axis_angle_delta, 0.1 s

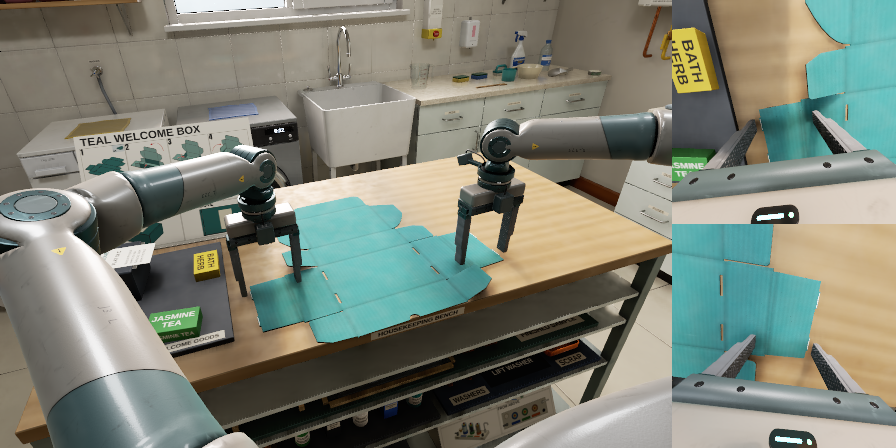R 638 -260 22, 0 0 -100, 10 -99 0, 104. L 680 210 21, 0 0 -100, 10 -99 0, 104. Base. Camera 17 220 539, 84 -20 -51, -26 -97 -5

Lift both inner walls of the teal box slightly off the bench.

right position: 0.0 0.1 -2.0; rotation: 0.09 0.09 0.99 0.4; gripper: 10.0
left position: -0.1 -0.2 -2.0; rotation: -0.09 0.15 0.99 0.4; gripper: 10.0
base: 0.0 0.0 0.0
